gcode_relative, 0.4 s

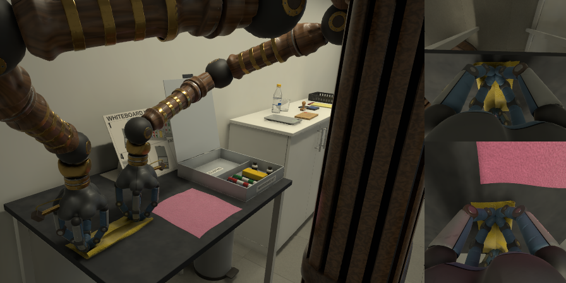R 500 210 19, 0 5 -100, -72 69 3, 2, tips 0 -12 177, 12 2 176, 0 10 175, -9 -1 175. L 494 393 18, 1 -6 -100, 69 72 -4, 2, tips 0 12 177, 12 -1 177, 0 -10 175, -9 1 175. Base. Camera -205 799 560, 56 -77 -30, -80 -60 6

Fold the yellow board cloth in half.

T1 G91 G1 X-0.3 Y6.5 Z1.2 A2.7 B0.2 C0.1 S26.9
T1 M100 (thumb) 0.0 -25.8 9.1
T1 M100 (index) 31.7 -0.1 13.4
T1 M100 (middle) -0.2 30.3 13.5
T1 M100 (ring) -29.2 -0.6 13.7
T2 G91 G1 X-0.2 Y-5.6 Z1.9 A-2.5 B0.0 C0.1 S26.9
T2 M100 (thumb) 0.0 24.4 8.8
T2 M100 (index) 33.0 0.3 13.6
T2 M100 (middle) -0.4 -29.1 12.9
T2 M100 (ring) -32.0 -0.2 13.2
